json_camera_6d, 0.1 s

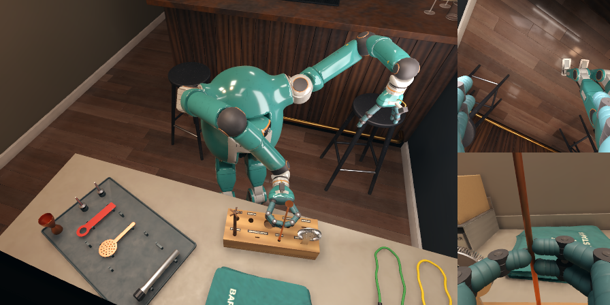R 181 250 911, -6 83 -56, -100 -1 10, 0, tips 0 -11 129, 12 6 129, -12 7 130. L 587 -123 1076, 1 65 76, -98 15 -12, 126, tips 0 75 145, 12 -74 147, -12 -74 147. Base. Camera 1048, -1 -65 -76
{"right": {"position": [0.181, 0.250, 0.911], "rotation": [-0.077, -0.562, -0.824, -0.995, -0.008, 0.099], "gripper": 0.000, "thumb": [0.000, -0.011, 0.129], "index": [0.012, 0.006, 0.129], "middle": [-0.012, 0.007, 0.130]}, "left": {"position": [0.587, -0.123, 1.076], "rotation": [0.192, 0.744, -0.640, -0.981, 0.152, -0.118], "gripper": 0.126, "thumb": [0.000, 0.075, 0.145], "index": [0.012, -0.074, 0.147], "middle": [-0.012, -0.074, 0.147]}, "base": [0.000, 0.000, 0.000]}

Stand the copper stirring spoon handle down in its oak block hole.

{"right": {"position": [0.181, 0.255, 0.916], "rotation": [-0.078, -0.559, -0.825, -0.995, -0.006, 0.099], "gripper": 0.000, "thumb": [0.000, -0.005, 0.126], "index": [0.012, 0.000, 0.126], "middle": [-0.012, 0.003, 0.127]}, "left": {"position": [0.588, -0.123, 1.076], "rotation": [0.192, 0.744, -0.640, -0.981, 0.152, -0.118], "gripper": 0.126, "thumb": [0.000, 0.075, 0.145], "index": [0.012, -0.074, 0.147], "middle": [-0.012, -0.074, 0.147]}, "base": [0.000, 0.000, 0.000]}
